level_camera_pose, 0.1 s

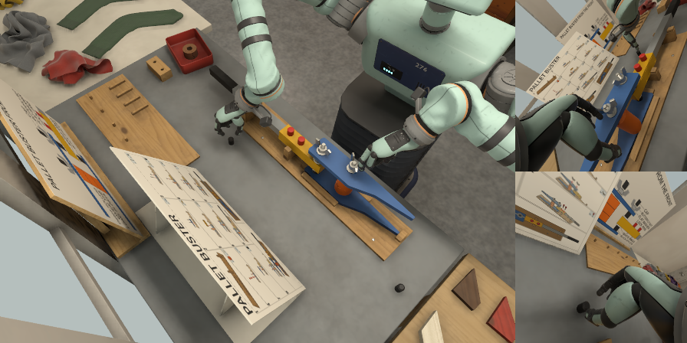R -87 767 555, 0 100 0, -100 0 -2, 16, tips 13 20 104, 13 60 106, 5 36 62. L 253 670 396, 0 100 0, 94 0 34, 32, tips 13 -9 104, 13 -71 105, 6 -36 62. Base. Camera 1669, -1 87 49, 100 1 0
R478692389500600500400500498016t500500500i500500500m500500500 L563667349500600500594500534032t500500500i500500500m500500500 B500500500

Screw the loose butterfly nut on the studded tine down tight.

L561669348500600500594500535033m500500499
